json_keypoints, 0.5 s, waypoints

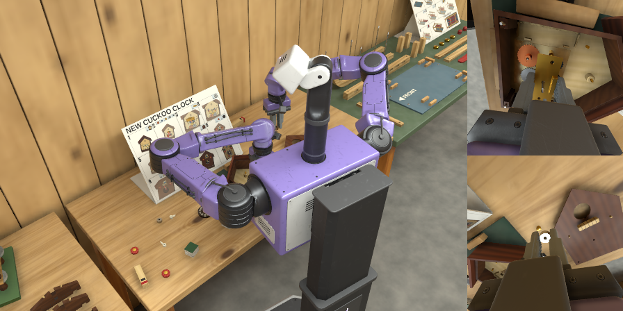R 495 -178 975, 0 1 -100, -17 -99 -1, 17. L 319 -3 925, -1 0 -100, 98 19 -1, 35. Base. Camera -691 637 2031, 68 -35 -64, -50 -87 -5
{"right": {"points": [494.7, -179.2, 1095.0, 497.8, -160.2, 975.1, 491.4, -196.7, 974.9]}, "left": {"points": [319.2, -2.8, 1044.8, 345.6, 1.9, 924.6, 291.5, -8.4, 924.9]}, "base": [0.0, 0.0, 0.000]}

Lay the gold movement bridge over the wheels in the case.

{"right": {"points": [494.5, -179.4, 1095.2, 496.1, -168.8, 975.2, 492.6, -188.5, 975.1]}, "left": {"points": [318.6, -2.9, 1017.6, 352.3, 3.2, 897.4, 283.4, -10.0, 897.8]}, "base": [-0.1, 0.0, 0.000]}
